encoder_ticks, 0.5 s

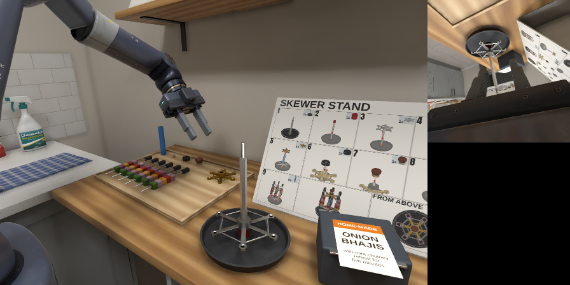R joints -8 38 76 -42 82 116, 536 -82 1112, -8 -67 -74, 99 -11 0, 39. Torso joints 579. Base. Camera 103 -505 1272, 72 63 -30, 64 -76 -5
1960,2481,2908,1575,2978,3371,39,579,0,0,2048

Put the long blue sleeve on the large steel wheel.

1824,2466,2830,1562,2991,3244,44,579,0,0,2048
